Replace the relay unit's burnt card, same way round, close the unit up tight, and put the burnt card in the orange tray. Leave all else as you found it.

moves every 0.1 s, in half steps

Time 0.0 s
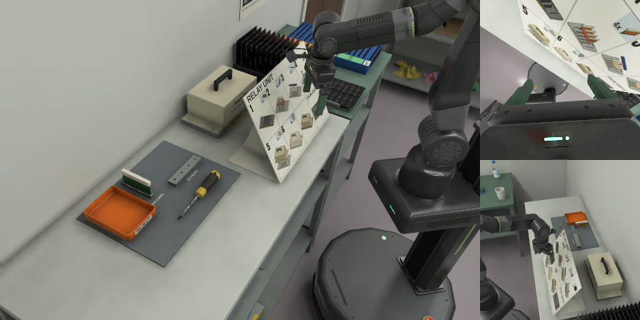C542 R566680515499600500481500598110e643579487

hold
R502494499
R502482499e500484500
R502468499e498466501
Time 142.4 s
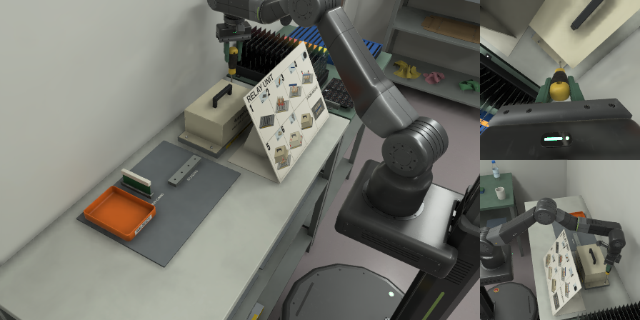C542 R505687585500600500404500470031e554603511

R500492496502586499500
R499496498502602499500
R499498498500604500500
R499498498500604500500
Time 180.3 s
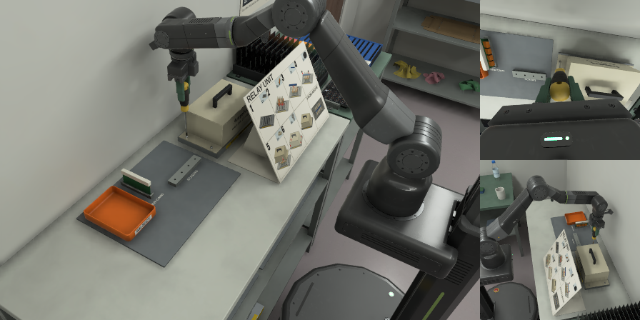C542 R468686525500600500539500592031e540593477

R504498500500606500500
R504498500500604500500
R503498501500604500500
R503498501502606499500
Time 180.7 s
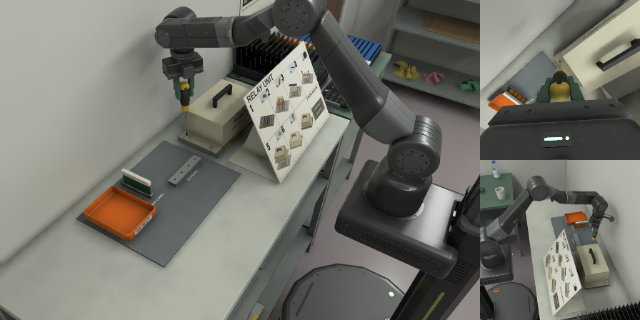C542 R469686525500600499592500538031e540593478

R504498499502606499500
R504498499500604500500
R504498499501604502500
R504498500500606500500
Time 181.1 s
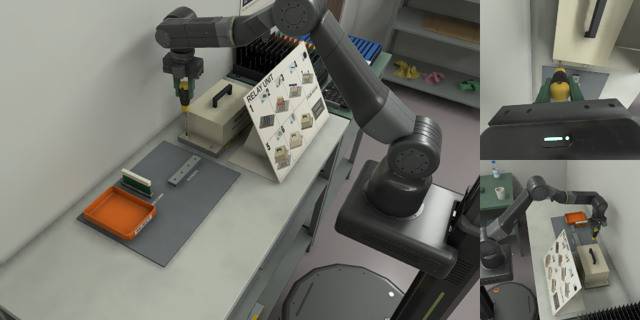C542 R469686525500600500592500462031e540593478

R504496499500606500500
R504498499502606499500
R503498497502598499500
R501500497500562500500
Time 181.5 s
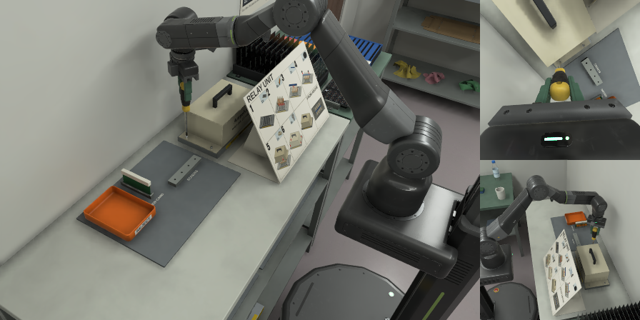C542 R469686525500600500547500412031e541592477

R502504499
R502506499
R502504499
R502502499500500500500
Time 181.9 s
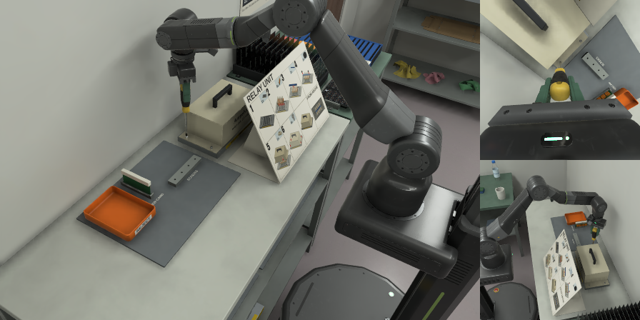C542 R469687525500600500531500405031e540593478

hold
hold
R502502499500456500500
R502502499500412500500
R502502499498394501500
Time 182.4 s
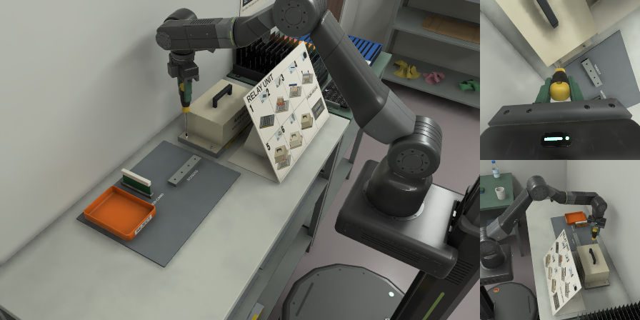C542 R469687525500600500550500413031e540593478

R500502500498392501500
R500502500498392501500
R499502498500392500500
R501502497500390500500
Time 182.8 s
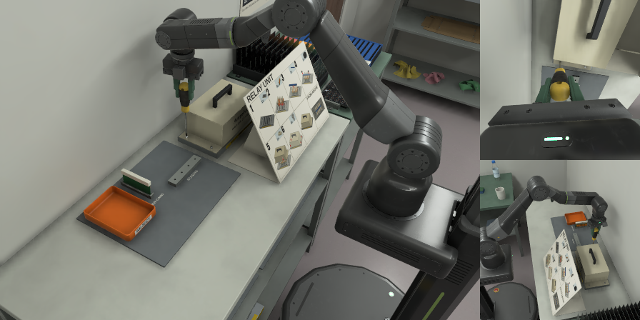C542 R469687525500600500597500474031e540593478

R501502497498390501500
R502502499498392501500
R501502497498392501500
R501502497500392500500
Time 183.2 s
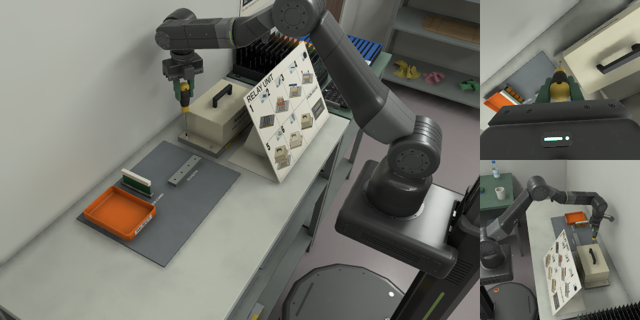C542 R468687525500600500580500560031e540593478

R501502497500392500500
R501502497500390500500
R503502497498390501500
R503502497500392500500
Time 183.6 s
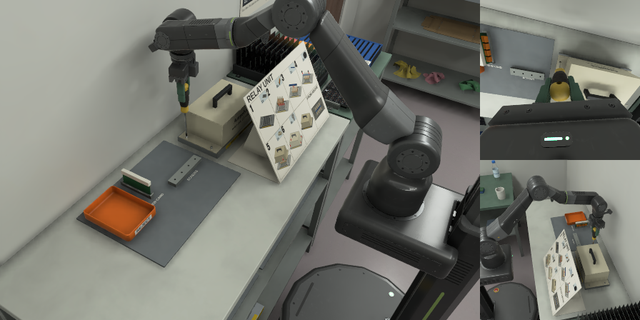C542 R468687525500600500513500599031e540593477

R503502497500392500500
R503502497500392500500
R504502499499392498500
R504502499500390500500
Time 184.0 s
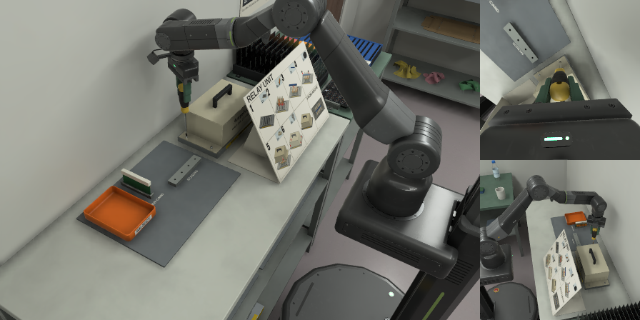C542 R468687524500600500439500579031e540593477

R504502499498390501500
R504502500498392501500
R504502500500392500500
R504502499500392500500
